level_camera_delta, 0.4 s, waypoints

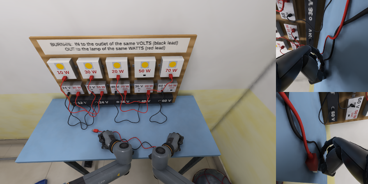R 242 720 280, 71 70 2, 18 -21 96, 2, tips 17 32 107, 25 58 108, 6 44 74, -13 40 65. L -211 720 292, -71 71 -2, 22 20 -95, 3, tips 17 -32 108, 25 -59 109, 6 -44 74, -13 -40 66. Base. Camera 725, 0 72 70, 100 0 0

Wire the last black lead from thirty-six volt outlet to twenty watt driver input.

R501501498499500500498t501506498i499493497m500500496r500500496 L500501499499500500497t501493496i499507496m500500494r500500494 B500500500
